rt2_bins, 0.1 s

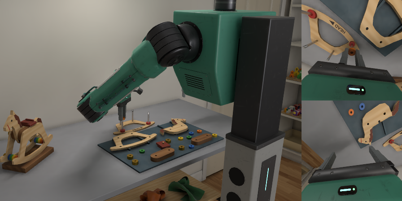R 446 -302 176, 0 1 -100, 36 93 1, 110. L 585 67 87, 0 0 -100, -47 88 0, 22. Base. Camera -684 951 673, 73 -61 -31, -64 -77 2

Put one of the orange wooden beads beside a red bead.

0 128 128 128 128 128 128 0 128 128 125 128 128 128 226 128 128 128
